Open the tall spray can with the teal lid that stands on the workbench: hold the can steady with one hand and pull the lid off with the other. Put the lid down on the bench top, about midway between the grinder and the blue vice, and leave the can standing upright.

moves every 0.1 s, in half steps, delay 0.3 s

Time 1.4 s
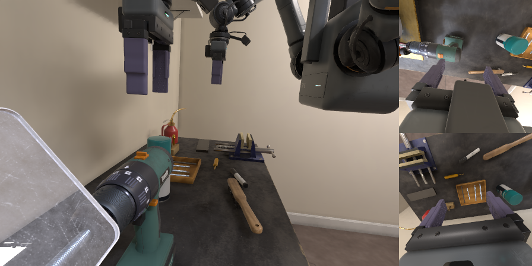C512 R516496448500600500485500401094e575394494 L480502343500600500515500599094e548419314

hold
R498506497497504499500 L500502504501502502500
R494514494492510495500e469518530 L500502512501504502500
R488528488483520491500e446536554 L500506523503510505500
R482546483473532486500 L502510538505516509500
R479558477468540482500 L505512546506520510500
R476562475465544481500 L502514550507522512500
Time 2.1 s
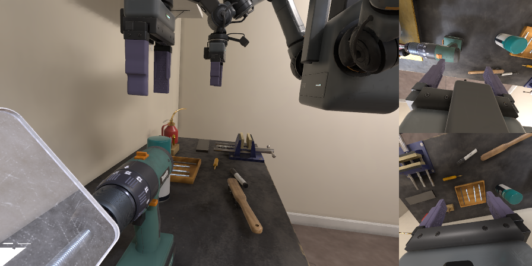C512 R515498447502600496479496402094e572396497 L480502345499600501518500598094e548420314

R474562472464544482500 L500514551507522512500
R474560472463544481500 L502514550509522511500
R472558473463544481500e453606573 L502516550509522511500
R469558472465544481500e461612570 L502516550507522512500
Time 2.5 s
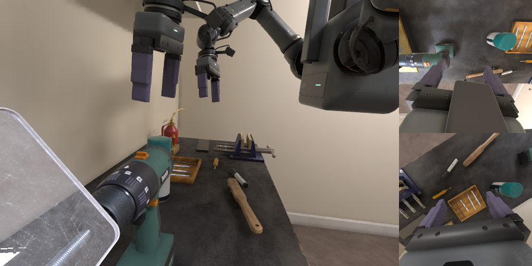C512 R510511442510595469449479417094e557409512 L480505355491599506533497594094e549421312

R469558472465544481500e471610560 L502516550507522512500
R468556470464544482500e481604549 L501516548509522511500
R468556470464546482500e487602540 L501518548509522511500
R465554470464546482500 L501520548507522512500
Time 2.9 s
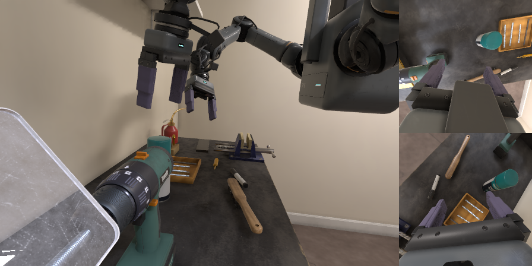C512 R504524435509581442421470446094e547431527 L480508366484598514549496587094e548424310

R464552468464544482500 L498522548508522514500
R463550466464544482500 L498522548508520514500
R462548464462546483500 L497524546507520512500
R461546463462546483500 L496528544507522512500
